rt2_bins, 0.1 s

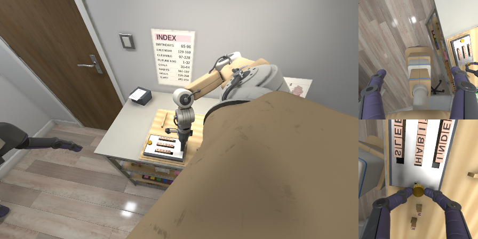R 207 -378 73, 0 1 -100, 41 -91 -1, 19, tips 0 -18 145, 0 18 146. L 348 -1 408, 0 0 -100, 0 -100 0, 126, tips 0 75 146, 0 -74 147. Base. Head -60 50. Camera 55 -70 697, 32 -56 -77, -87 -50 0

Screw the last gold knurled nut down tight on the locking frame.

0 129 130 128 128 128 131 245 128 128 128 128 128 128 128 128 128 128 128 128 0 128 128 128 128 128 128 128 128 128 128 128
